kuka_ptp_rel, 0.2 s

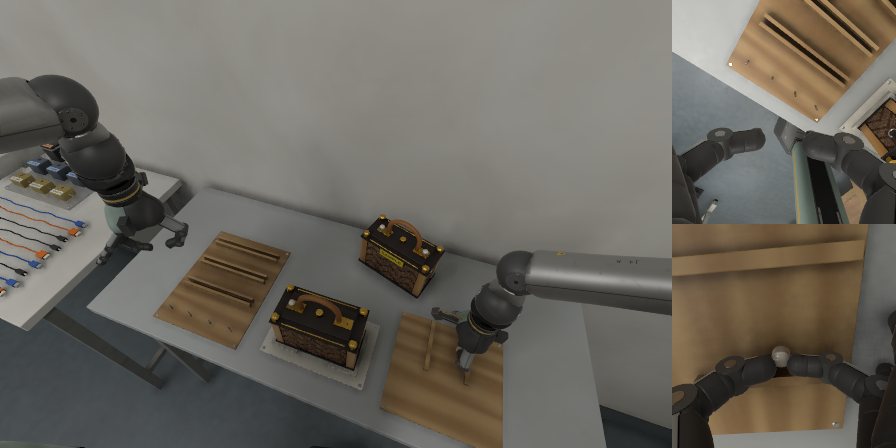R joints 78 47 -119 104 -55 -17 159, 426 -265 8, 0 0 -100, 97 -26 0, 7, tips 0 -15 129, 23 83 143, 0 10 130, -23 83 143. L joints 116 64 -122 106 -79 8 -125, 484 402 253, 0 0 -100, 27 -96 0, 25, tips 0 22 129, 23 -98 133, 0 -21 131, -23 -103 129. Torso joints 861. Base. Camera 133 8 760, 66 6 -75, 9 -100 0

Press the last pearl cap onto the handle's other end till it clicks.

R: PTP_REL {A1 3.58, A2 1.87, A3 0.99, A4 4.28, A5 -3.87, A6 0.99, A7 2.56}
R: GRIP(0.0)
R: SET_index({index_x 0.0, index_y -1.2, index_z 0.3})
L: PTP_REL {A1 0.03, A2 0.09, A3 0.00, A4 0.11, A5 -0.01, A6 -0.05, A7 0.02}
L: GRIP(25.6)
